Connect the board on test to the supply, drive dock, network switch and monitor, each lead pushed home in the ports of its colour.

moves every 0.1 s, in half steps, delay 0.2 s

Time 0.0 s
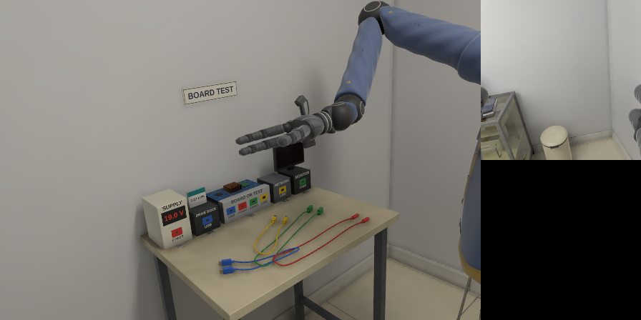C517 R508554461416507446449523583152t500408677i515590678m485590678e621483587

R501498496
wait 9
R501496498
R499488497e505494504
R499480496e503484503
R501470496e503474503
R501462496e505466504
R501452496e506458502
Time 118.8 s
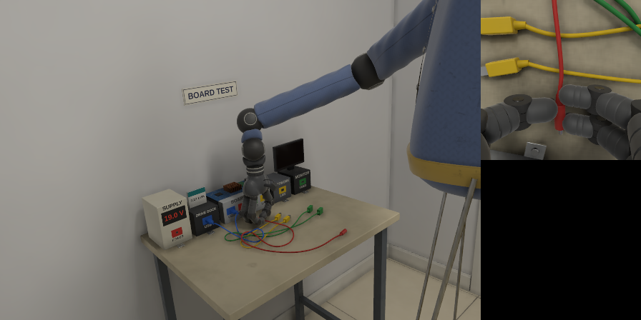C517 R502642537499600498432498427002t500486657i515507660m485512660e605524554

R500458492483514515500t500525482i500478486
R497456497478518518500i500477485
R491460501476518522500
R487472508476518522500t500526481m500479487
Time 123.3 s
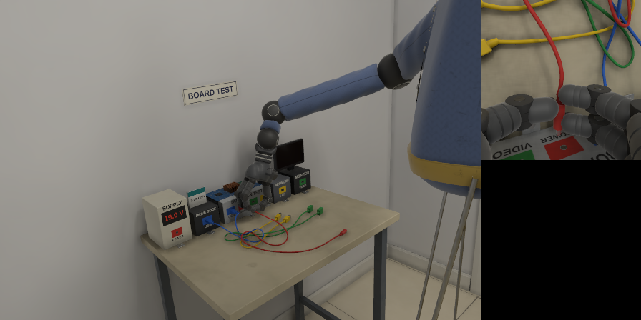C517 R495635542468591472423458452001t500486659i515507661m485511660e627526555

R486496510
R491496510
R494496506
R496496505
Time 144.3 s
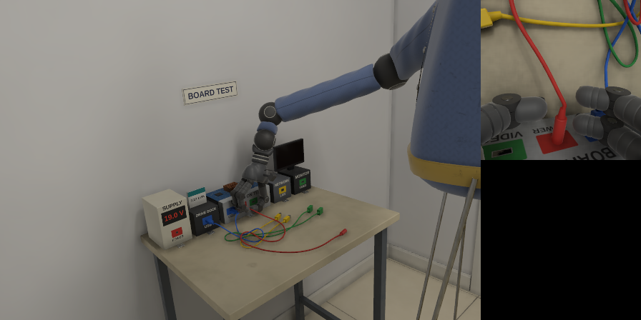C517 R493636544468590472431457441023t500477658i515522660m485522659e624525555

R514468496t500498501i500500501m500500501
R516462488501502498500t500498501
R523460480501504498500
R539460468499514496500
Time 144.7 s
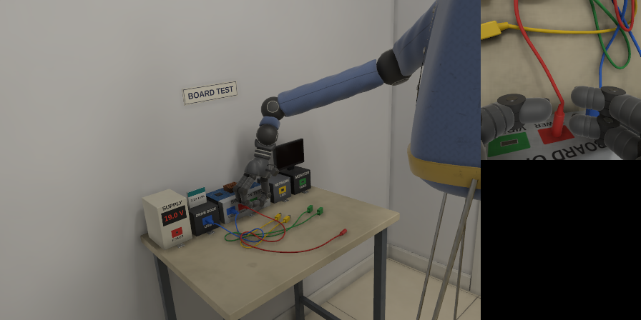C517 R496630543468591473431458441020t500478658i515520660m485520660e627522557

R557468459499524491500i500501500
R579480449500540485500
R596492440500554481500
R606500435500562479500e569494494
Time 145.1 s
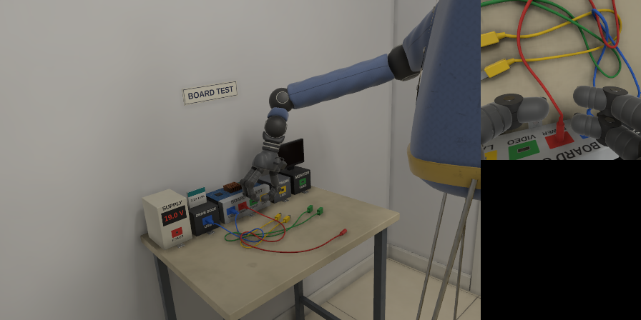C517 R507624536469593478419463455022t500477658i515521660m485521660e639520558

R608506436499564477500e558492495
R608512438499564477500
R605514439499564477500
R602514442499562477500
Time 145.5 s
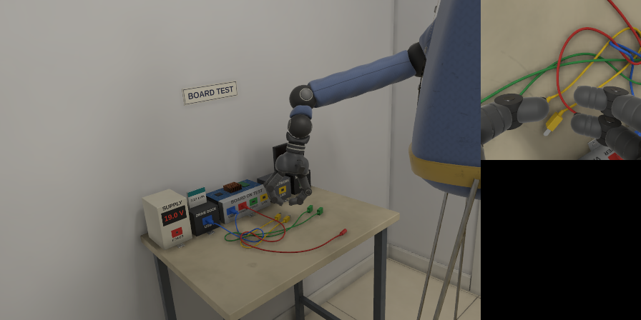C517 R530625524477597491403476496022t500477658i515522660m485521660e652519556

R595514444500560479500
R590514449500556479500
R582512452500550479500e499494504
R571512462500544481500e491482510
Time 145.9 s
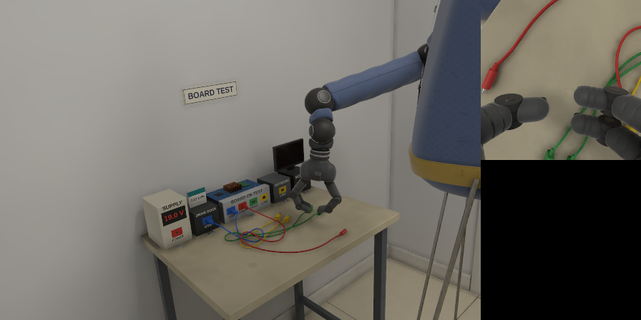C517 R551629513489599498408490539022t500477658i515522660m485521660e658521555

R556514469500536485500e494488506
R541520475499526489500
R531522482500518492500
R516512490
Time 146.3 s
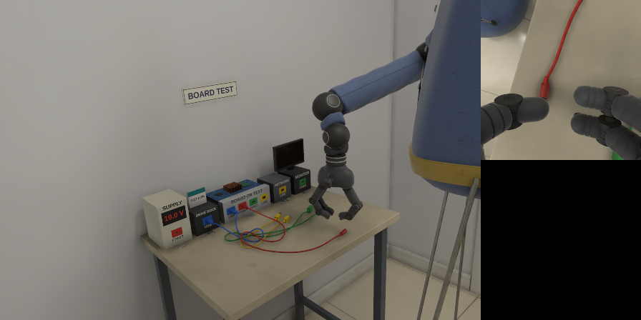C517 R563633506498600500421499562022t500477658i515522660m485521660e657519555

R506504495
hold
hold
R497518491498504499500
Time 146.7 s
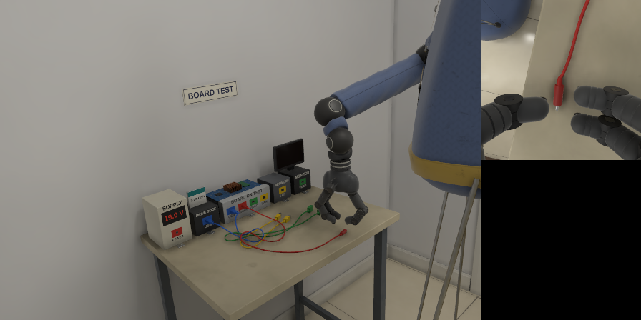C517 R566635505500600500424500565022t500477658i515522660m485521660e656520555

R496540486498508499500
R497546489
R500534494
R501522498
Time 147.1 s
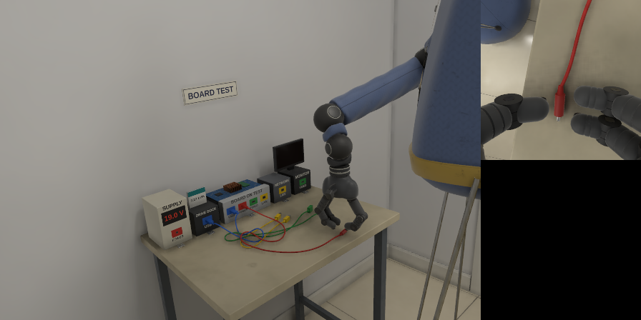C517 R565641504501600499426501567022t500477658i515522660m485521660e655524553

R501514498
hold
hold
hold
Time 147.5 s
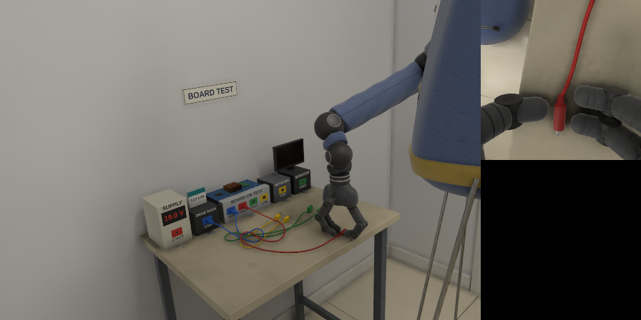C517 R565645504501600499426501567022t500477658i515521660m485521660e655526553

Rt500504500i500496500m500496500
Rt500505500i500495500m500495500
Rt500505500m500495500
Rt500504500i500495500m500495500
Rt500503500i500495500m500495500
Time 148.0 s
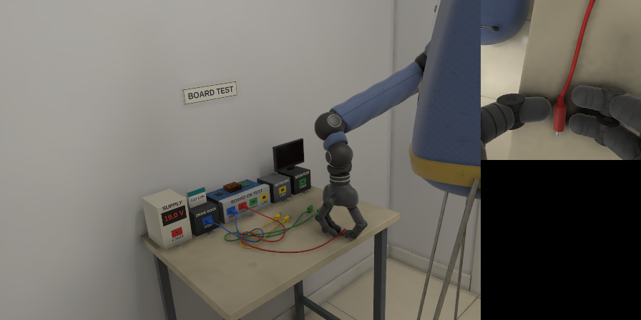C517 R565645504501600499426501567014t500481658i515518660m485517660e655526553

Rt500503500i500495500m500495500
Rt500499500i500495500m500500501
Ri500495500m500501500
Ri500495500
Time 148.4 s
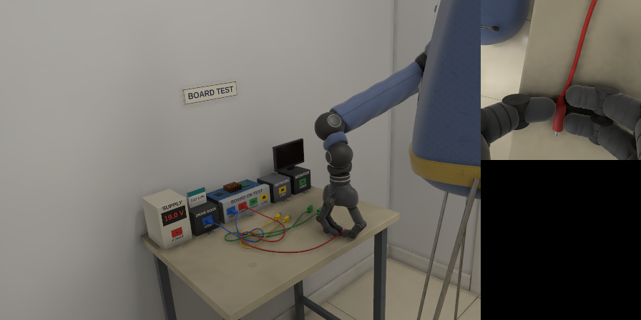C517 R565645504501600499426501567007t500484659i515513660m485513660e655526553

Ri500495500
Ri500495500
Ri500495500
Rt500503499i500499499m500499499
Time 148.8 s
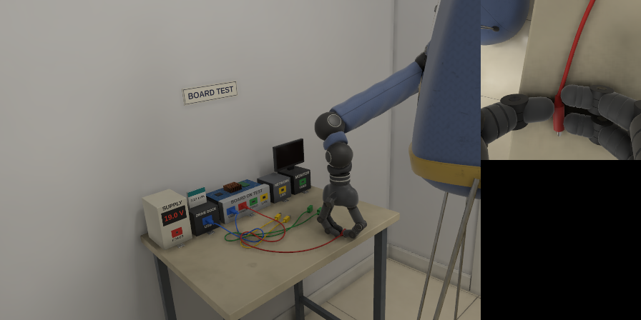C517 R565645504500600499426501567007t500482659i515508660m485514660e656526553

Rt500506498i500497498m500496499
Rt500508496i500495496m500494497
Rt500508496m500493497
Rt500508496i500494497
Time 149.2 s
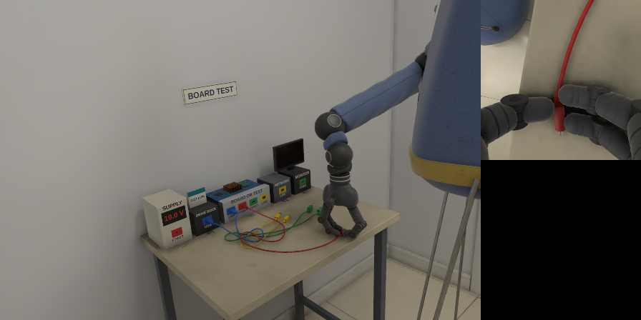C517 R565645504500600499426501567005t500483659i515507660m485514660e656526553

Ri500494497
Rt500507497
Rt500504498i500496498m500496499
hold
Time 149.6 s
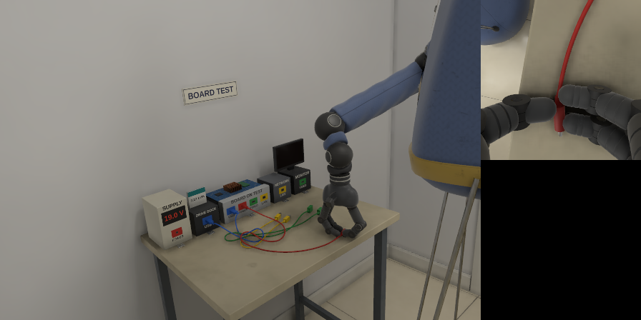C517 R565645504501600499426501567004t500484658i515507660m485513660e655526553

Ri500497499m500497499
R497488495
R494476494
R483466488499496502500t500504499i500496498
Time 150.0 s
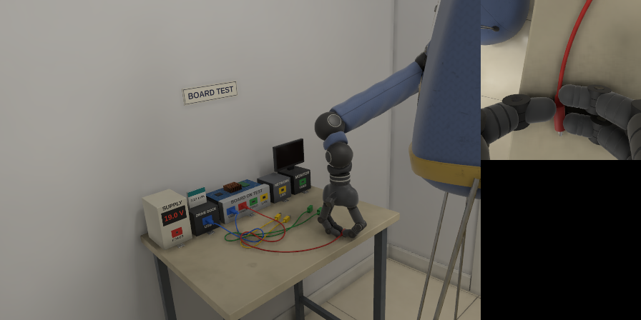C517 R565645504501600499426501567004t500484658i515507661m485514660e655526553

R474460483499492502500m500496498e476486511
R458452474502488501500t500504498i500495497e447478521
R445448468502486501500t500505498m500495498e420466527
R435452461501482503500i500494497e411468524
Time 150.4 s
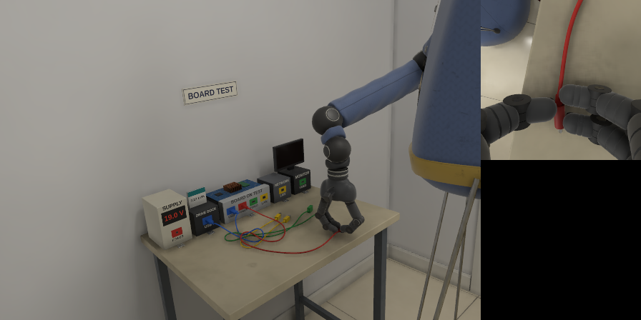C517 R561638501499600499423500564003t500484659i515508661m485513660e649523555

R429458461499482502500t500506497i500494496m500495497e414486513
R420466456499478502500i500493496m500494497e410504501
R405474449501474503500t500507497
R391482447501468504500t500507496i500492496
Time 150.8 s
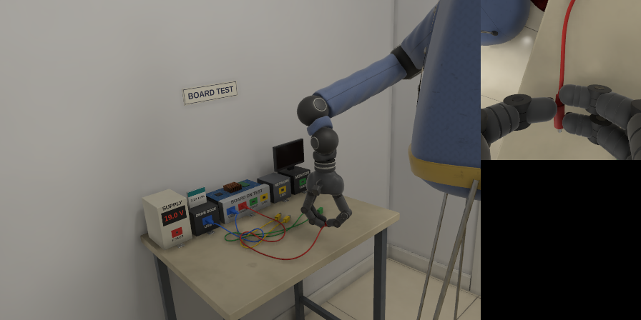C517 R547629494498600500416498554003t500485659i515508661m485513660e629520558

R383490446501466504500t500508496m500493497
R377492453503464505500i500492495m500493496
R371494457502462507500t500509495i500491495m500492496
R369494469502460507500e400502473
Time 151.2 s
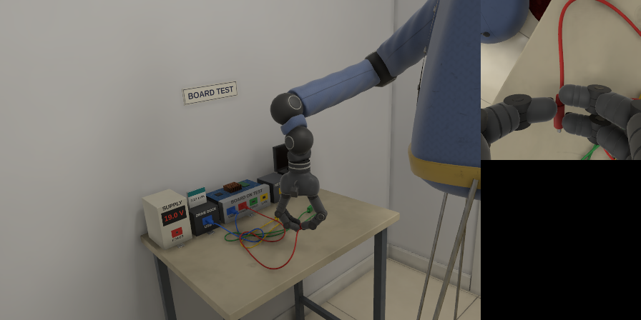C517 R524626483495600499406496533003t500485659i515507661m485512661e604525553

R367496481502460507500t500510494i500490494e407496475
R369498496502460507500e420496475
R372498508501458509500t500511494m500491495e432494476
R376500520501458509500e440490479
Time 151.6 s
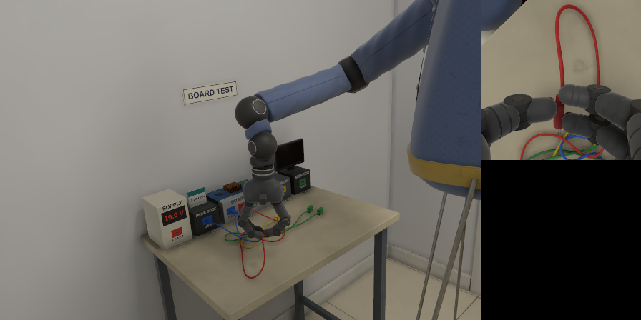C517 R496626478491600498400492505002t500485659i515507661m485512660e583525547

R383506532501460509500t500512493i500489493m500490495e447488481
R393512540501464509500e453488483
R400514544501466509500t500513492i500488493m500489494
R410516547502468507500
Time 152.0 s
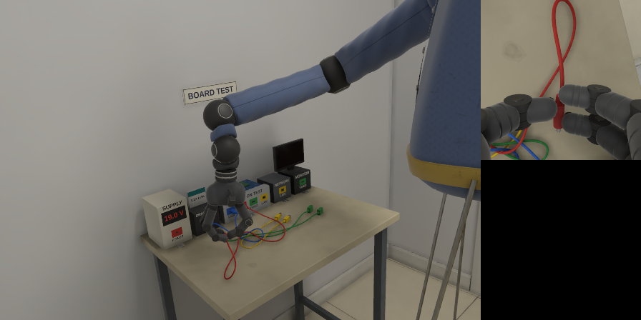C517 R470627483488599496404487475002t500485659i515507661m485512661e569522542

R418518548502470507500t500514491i500487492
R429518545500476506500
R441516540501482504500t500515491m500488493
R457516537503486505500
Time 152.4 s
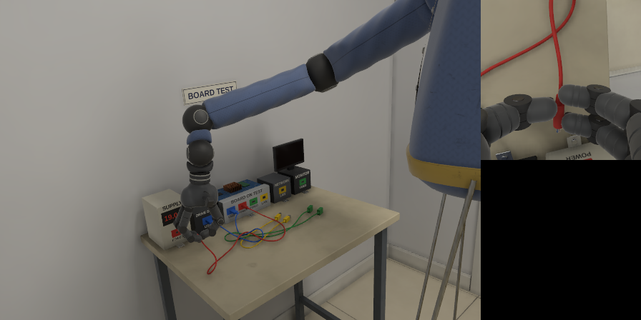C517 R451631492485599493413484454002t500485659i515507661m485512661e560520537

R468518528503490503500t500516490i500486491m500487493
R481514519501496503500
R491506508t500517489i500485491m500486492
hold
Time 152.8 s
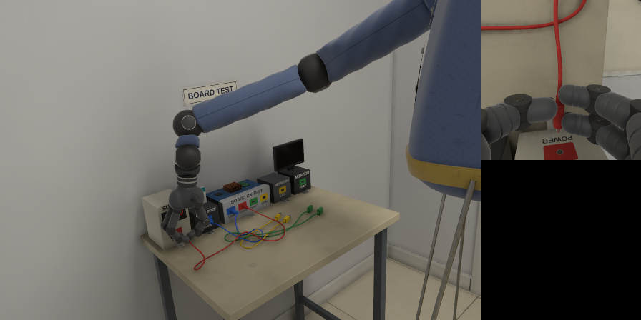C517 R442635499485599492418483446002t500485659i515507661m485512661e555520534

Rt500518488i500484490m500485491
hold
hold
R499494504502496501500t500519487i500483489m500484490e492490500
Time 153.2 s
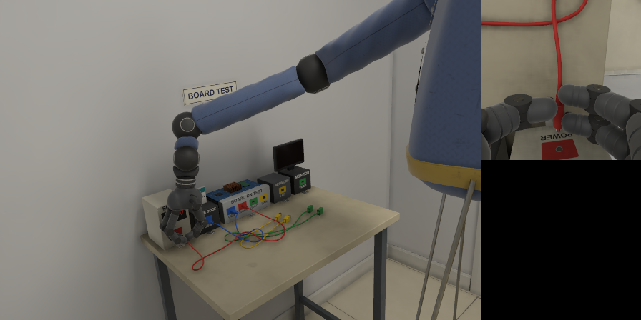C517 R441636500484598492418482446002t500485659i515506661m485512661e556521535

R494490513504490501500
R491488516504488501500t500520486
R492494512
R493496508t500521485i500482488m500483489
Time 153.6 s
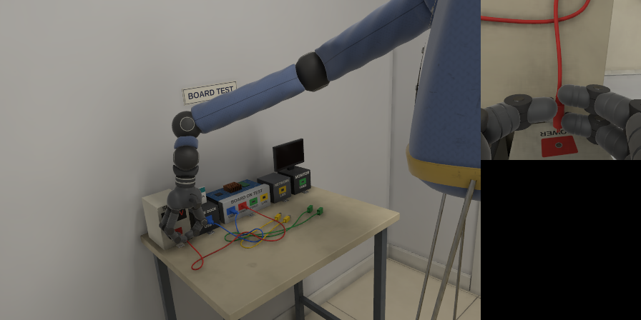C517 R440635502484598493420483442001t500485659i515506661m485512661e555518535

R494496506
R494496505
R493496508t500522484i500481487m500482489
R491496510
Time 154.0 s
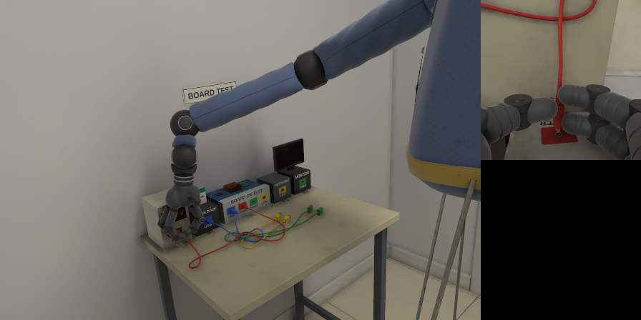C517 R439635504484598493422483440001t500485659i515506661m485512661e554518535

R489496513
R489496513t500524483i500479486m500481488
hold
Rt500525482i500478485m500481488
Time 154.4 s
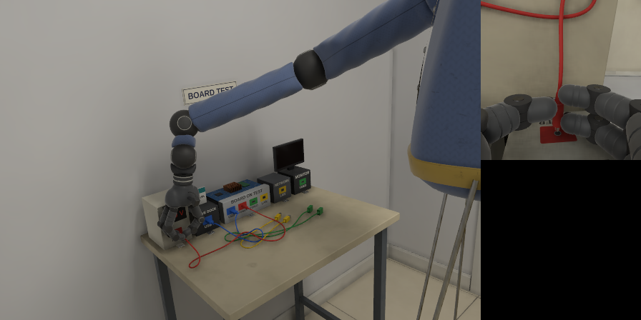C517 R439635504484598493422483440002t500485660i515507662m485511660e553518534

hold
Rt500526481i500477484m500480488
hold
Rt500527480i500476483m500479487
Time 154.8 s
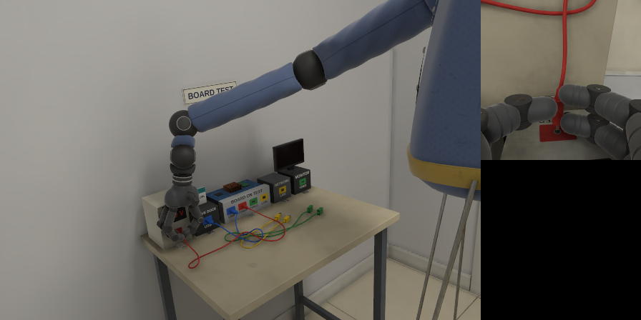C517 R438635505484598493422483440002t500485660i515507662m485511660e553518534

hold
Rt500528478i500475481m500478485
hold
hold
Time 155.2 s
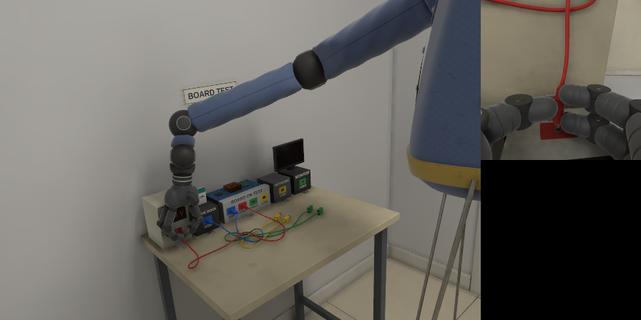C517 R438635505484598493422483440001t500485661i515508663m485511661e553518534

hold
hold
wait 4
R496494507502494501500
R494494511502488501500
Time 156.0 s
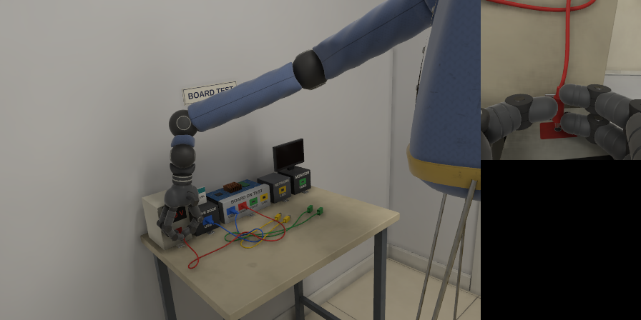C517 R438635505484598493422483440001t500485661i515508663m485511661e553518534

R492492512
R489492513
hold
R496498505502500501500
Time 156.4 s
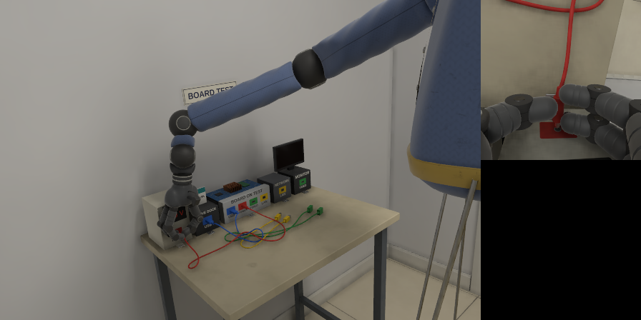C517 R438635506484598493425483436001t500485661i515508663m485511661e552516534

R497498503
R499498502
hold
hold
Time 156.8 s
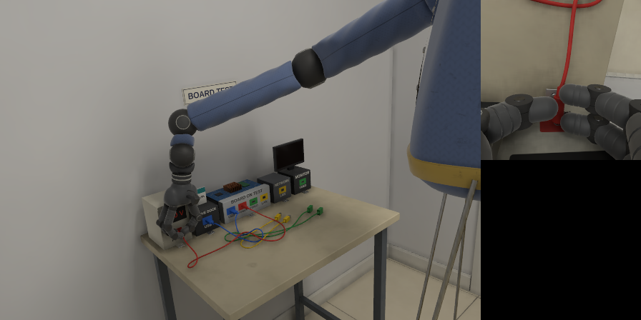C517 R437635506484598493425483436001t500485661i515508663m485511661e552516534

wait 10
Rt500526480i500476483m500479486
R500498500t500515489i500489490m500490492
Rt500498495i500507495m500506497
Rt500489499i500516497m500513499
Rt500487501i500517499m500514500
Rt500490501i500512501m500514502
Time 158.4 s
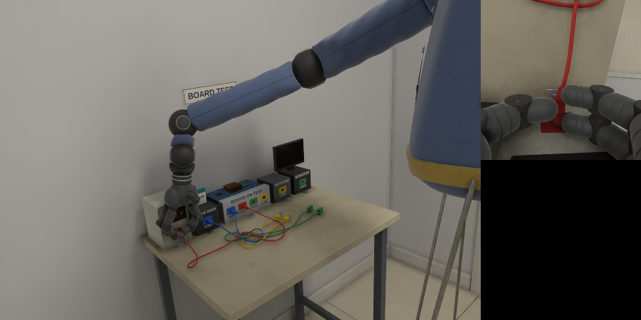C517 R437635507484598493425483436009t500483657i515514659m485515658e553517534

Rt500497500i500504501m500510502
Rm500507501
Rm500505501
Rm500503501
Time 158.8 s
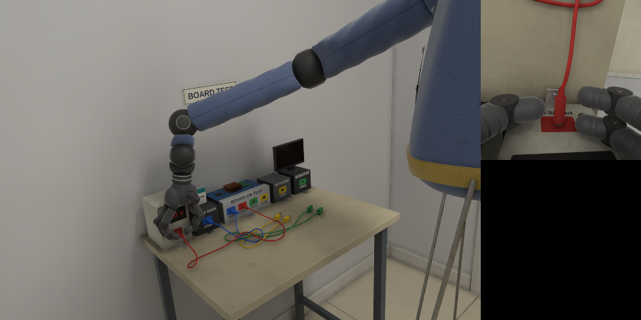C517 R437635507484598493425483436030t500474659i515525660m485527660e553516534

hold
Rm500501501
Rm500500501
Rm500499501
Rm500498500
R501498496t500504500i500496500m500495500
R504498493m500494500
R507500490
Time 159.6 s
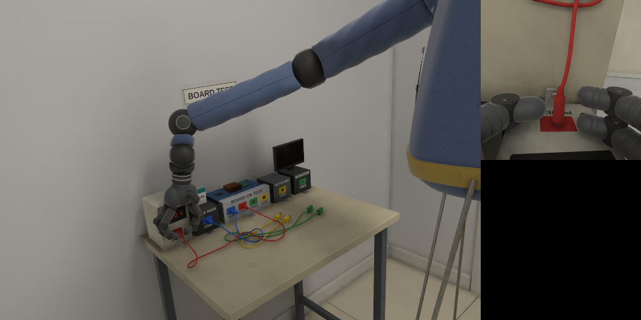C517 R437635506484598493425483436028t500475659i515524660m485526661e553516534

R509502486t500503498i500496498m500496498
R509506484t500511494i500490495m500491495
R507508485t500499500i500499500m500499500
R506508489t500497502i500503502
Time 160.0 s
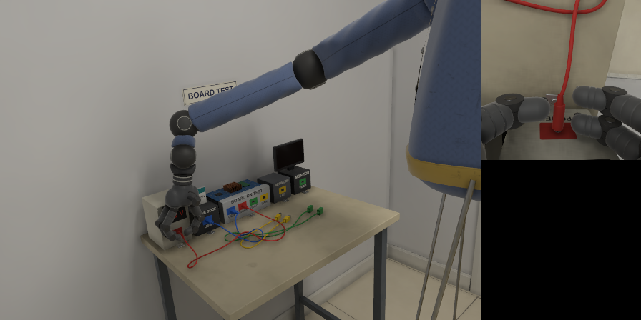C517 R439636504484598493425483436014t500481656i515517658m485519658e554518534

R502504492
hold
hold
hold
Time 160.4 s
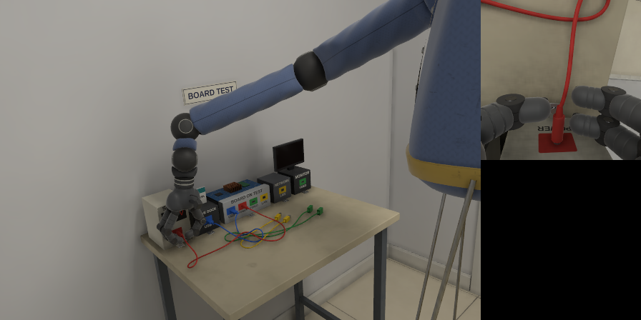C517 R439637503484598493425483436019t500478658i515520660m485520660e554519534

Rt500506500i500495500m500495500
hold
Ri500495500m500495500
Rt500503500i500495500m500495500
Rt500503500i500495500m500495500
Rt500498500i500495500m500495500
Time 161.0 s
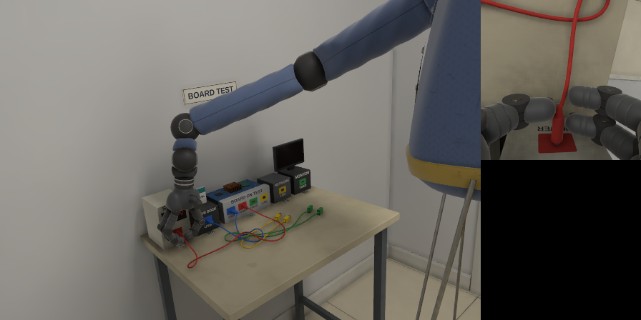C517 R439637503484598493425483436009t500484658i515515660m485515660e554519534

Rt500497500i500495500m500500499
Ri500494500
Ri500494499
Ri500494499m500501500
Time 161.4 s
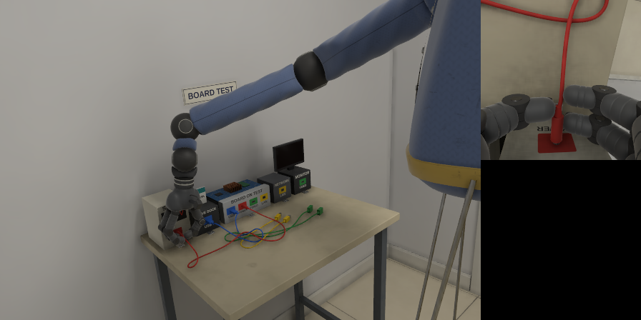C517 R439637503484598493425483436007t500482659i515510661m485513660e554519534

Rt500503499i500498498m500499500
Rt500509496i500494496m500494498
Rt500514493i500490493m500490495
Rt500513493m500490495
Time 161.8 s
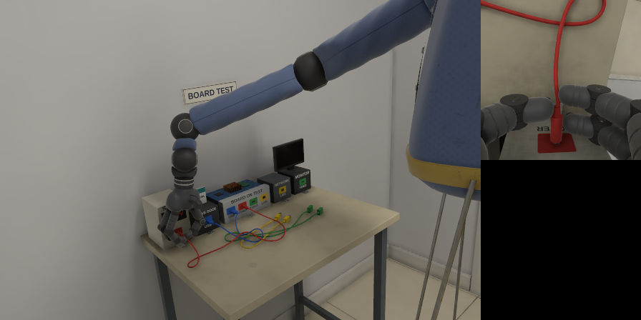C517 R439637503484598493425483436005t500483658i515507660m485513660e554519534

Ri500490495m500490495
Rt500511494m500489495
Rt500512493
Ri500491495
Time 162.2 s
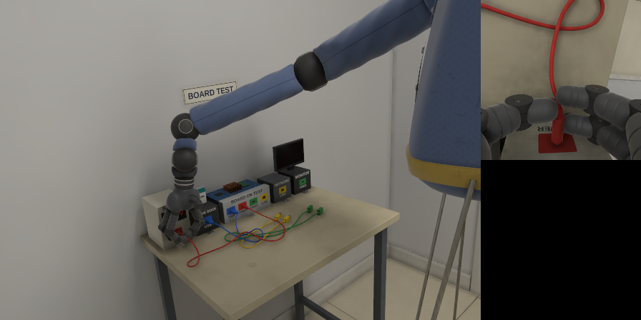C517 R439637503484598493425483436000t500486657i515504659m485512659e554519534

Rt500513493i500490495m500488495
Ri500490494m500488494
Rt500513492m500487494
Rt500518488i500486491m500483491
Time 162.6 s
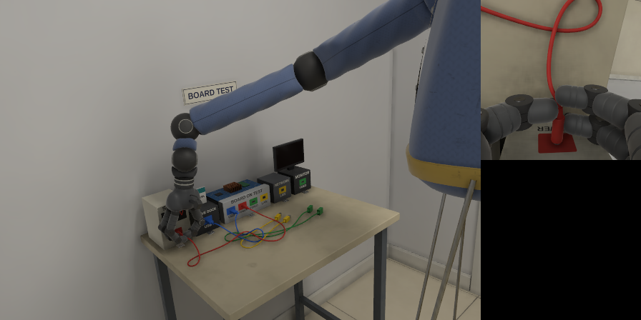C517 R439637503484598493425483436000t500487657i515503659m485512660e554519534

R501496498t500523483i500482487m500479487
R500494500t500523483i500482487m500478487
R497494503i500483488
R496494505i500484489
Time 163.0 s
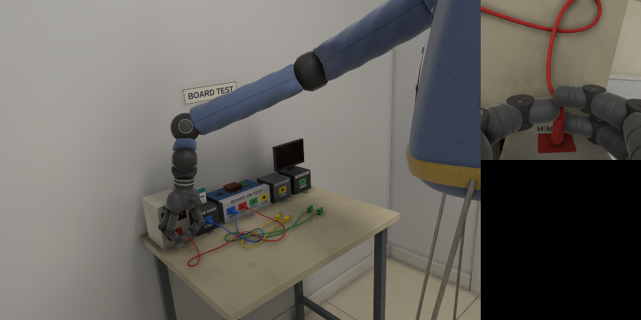C517 R439637503484598493425483436000t500489656i515501657m485512660e554518534

R494494506t500522485
R493494508
R490494512m500477486
R489492513
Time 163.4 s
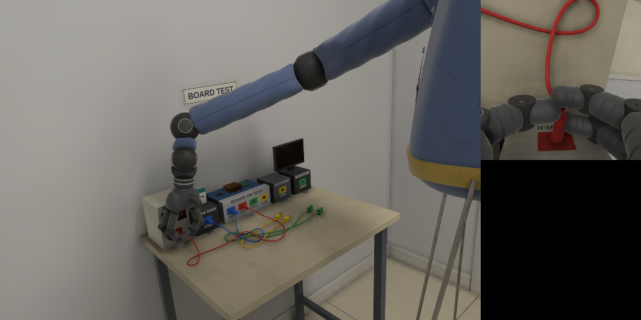C517 R439637503484598493425483436000t500490656i515500657m485513660e553518534

R489492513
R489492515
hold
hold
